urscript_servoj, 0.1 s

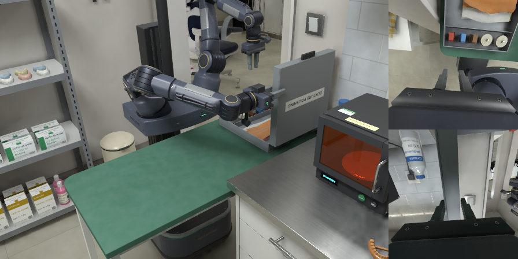R joints 7 66 38 58 42 59 -105, 613 111 282, -3 100 0, -100 -3 0, 37. L joints 8 -25 -8 127 -24 73 -8, 215 338 217, 0 0 -100, 3 -100 0, 27. Torso joints 533. Base. Camera 1493 -766 804, -76 44 -48, 53 84 -6
servoj([0.1173, 1.1517, 0.6713, 1.0170, 0.7317, 1.0270, -1.8397]) # right
rq_move(169) # right
servoj([0.1446, -0.4440, -0.1398, 2.2200, -0.4133, 1.2805, -0.1404]) # left
rq_move(192) # left
set_torso([0.533])
set_base([0.000, 0.000, 0.0000])

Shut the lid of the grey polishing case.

servoj([0.1211, 1.1283, 0.6596, 1.0578, 0.7577, 1.0159, -1.8763]) # right
